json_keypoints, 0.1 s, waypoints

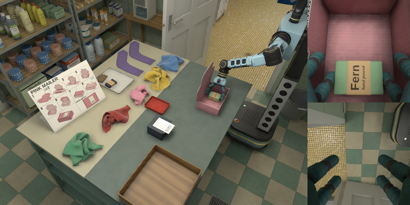R 80 -588 71, 0 0 -100, -5 100 0, 57, tips 18 -37 131, 19 36 131, -19 37 131, -19 -37 131. L 298 602 52, -4 53 -85, 100 7 0, 102, tips 19 59 131, 19 -59 131, -19 -44 135, -19 45 135. Base. Camera 4 1834 1233, 38 -57 -73, -83 -56 1
{"right": {"points": [79.7, -587.6, 190.7, 81.8, -626.1, 70.7, 78.0, -549.0, 70.7], "thumb": [18.4, -37.0, 131.4], "index": [18.6, 36.4, 130.6], "middle": [-18.6, 37.0, 131.3], "ring": [-18.6, -36.6, 131.3]}, "left": {"points": [302.8, 538.6, 153.9, 359.1, 606.5, 52.3, 237.7, 598.3, 52.3], "thumb": [18.7, 59.2, 131.2], "index": [18.6, -58.7, 131.1], "middle": [-18.6, -44.4, 135.2], "ring": [-18.6, 44.7, 135.2]}, "base": [0.0, 0.0, 0.000]}

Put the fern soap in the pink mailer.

{"right": {"points": [80.2, -586.8, 191.7, 81.8, -624.5, 71.5, 78.2, -547.8, 71.9], "thumb": [18.4, -36.8, 131.4], "index": [18.6, 36.6, 130.7], "middle": [-18.6, 36.7, 131.3], "ring": [-18.6, -36.5, 131.3]}, "left": {"points": [301.8, 540.5, 151.8, 359.0, 607.6, 49.9, 236.9, 600.4, 50.1], "thumb": [18.6, 59.5, 131.1], "index": [18.6, -59.3, 131.0], "middle": [-18.6, -36.4, 135.3], "ring": [-18.6, 36.8, 135.2]}, "base": [0.8, 0.0, 0.000]}
